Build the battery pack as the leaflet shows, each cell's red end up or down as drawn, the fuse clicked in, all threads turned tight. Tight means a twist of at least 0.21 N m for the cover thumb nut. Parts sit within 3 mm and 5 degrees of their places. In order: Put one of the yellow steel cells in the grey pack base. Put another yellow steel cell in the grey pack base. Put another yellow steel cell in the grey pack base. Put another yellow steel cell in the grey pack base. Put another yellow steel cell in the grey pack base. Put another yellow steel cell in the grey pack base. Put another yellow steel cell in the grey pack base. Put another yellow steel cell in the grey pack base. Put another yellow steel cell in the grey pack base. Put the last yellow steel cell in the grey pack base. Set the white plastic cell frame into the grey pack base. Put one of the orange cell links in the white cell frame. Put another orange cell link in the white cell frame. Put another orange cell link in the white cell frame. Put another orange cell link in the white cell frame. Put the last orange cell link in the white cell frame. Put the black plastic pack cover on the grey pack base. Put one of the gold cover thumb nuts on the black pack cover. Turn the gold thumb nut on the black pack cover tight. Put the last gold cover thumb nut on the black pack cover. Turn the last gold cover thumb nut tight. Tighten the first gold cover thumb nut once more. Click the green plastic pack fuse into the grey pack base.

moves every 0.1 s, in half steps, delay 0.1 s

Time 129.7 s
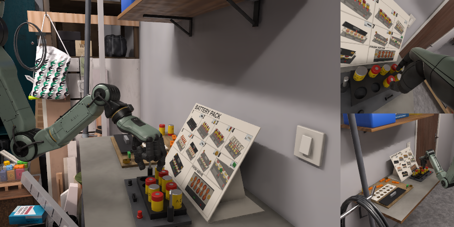C512 R485583454512599493587486452026t520525648i520587650m508552589r486549579e379579482

R509462587497480502500
R509484599497476502500
R511498605497474502500
R511502605497476502500
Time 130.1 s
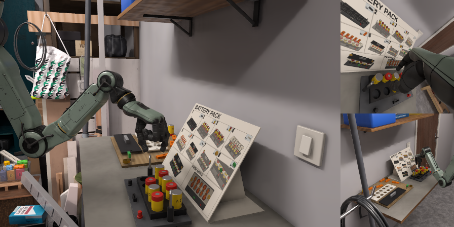C512 R487576473512599491594486468026t520525648i520587650m508552589r486549580e383578486

R511502605497476500500
R511504605497474500500
R511504605498474501500
R511502605498474501500
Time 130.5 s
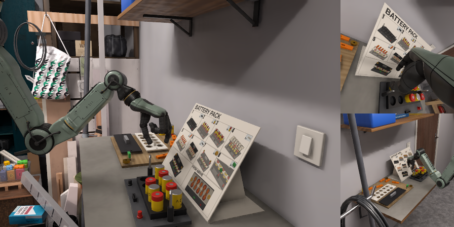C512 R489577497513599490598486486026t520525648i520587650m508552589r486549580e384577493

R511504605497474500500
R511502605497474500500
R510502604497474500500
R508504605497476500500
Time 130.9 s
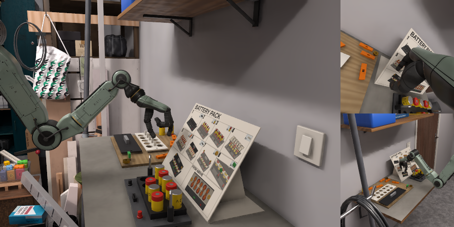C512 R492577520514598490599486506026t520525648i520587650m508552589r486549580e387576500

R510504604497476500500
R511502605496474498500
R511502605498474497500
R508502605499474498500
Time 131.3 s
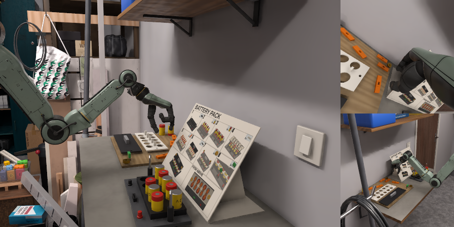C512 R494578543517598489596486525026t520525648i520587650m508552589r486549580e390573508

R510502604499474498500
R511502605498474497500
R511502605498474497500
R511502605498474497500
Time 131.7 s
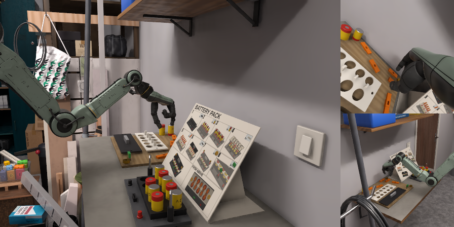C512 R496579567520597490589487544026t520525648i520587650m508552589r486549580e394568517

R510502604498476497500
R510502604498476497500
R510502604500474497500
R510502604500474497500
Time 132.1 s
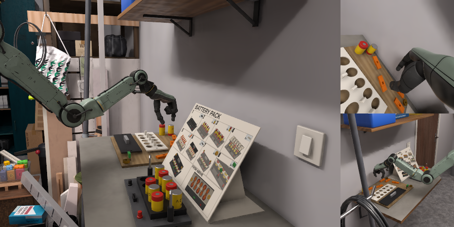C512 R499579590523597491579487560026t520525648i520587650m508552589r486549580e399561527

R511502603499474496500
R512502604499474496500
R512504600499476496500
R510508591499478496500
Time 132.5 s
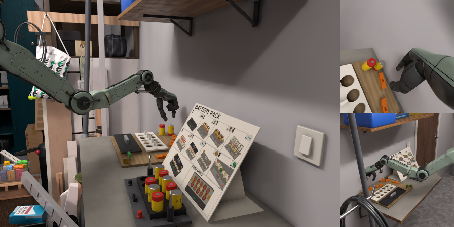C512 R501580613526596493565487575026t520525648i520587650m508552589r486549580e404550537

R508518575502482496500
R506534546503488498500
R503542520502494499500
R502526506
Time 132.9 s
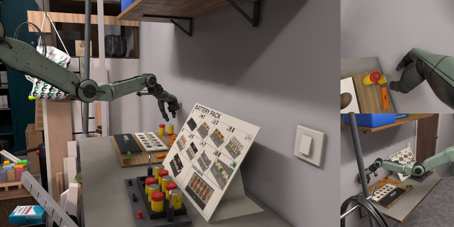C512 R502586627528596495556487582026t520525648i520587650m508552589r486549580e408539545

hold
R500502497502500499500
hold
hold
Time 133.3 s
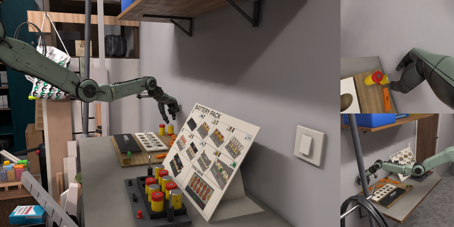C512 R503588628529596496556486582026t520525648i520587650m508552589r486549580e408539546

hold
hold
R501520502
R501538502
R501544502
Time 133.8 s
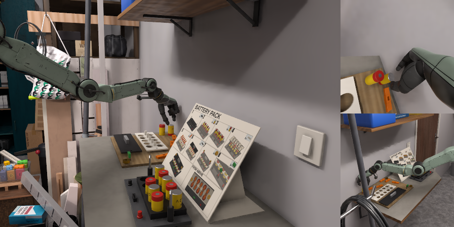C512 R503591628529596496556486582026t520525648i520587650m508552589r486549580e408538546

R501538502
R500526500
R500512500
hold
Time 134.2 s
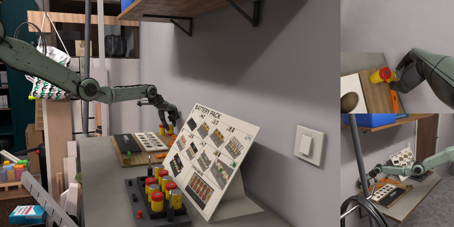C512 R503598628529596496556486582026t520525648i520587650m508552589r486549580e409537546

R500500500
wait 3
Rt499503500i500497500
Rt499506500i500493500
Rt499509500i500495500
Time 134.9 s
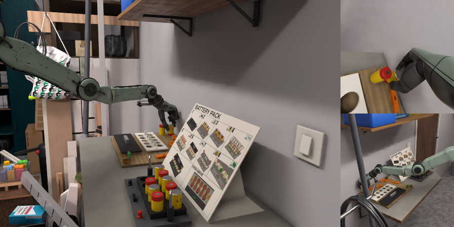C512 R503598628529596496556486582024t520526648i520586650m508552589r486549580e409537546

Rt500504500i500495500
Rt500503500i500495500
Rt501504499i501493499m500500499r500500499
Rt502515496i503484495m500500497r500500496
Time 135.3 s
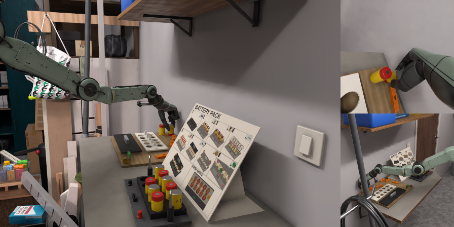C512 R503598628529596496556486582016t519531649i520581650m508552589r486549580e409537546

Rt503525493i504476492m500500496
R498484494t502522493i503479493m500500496r500500496
R497458482t503523493m500500496r500500497
R496450462t502522494i503480494m500500496r500500497
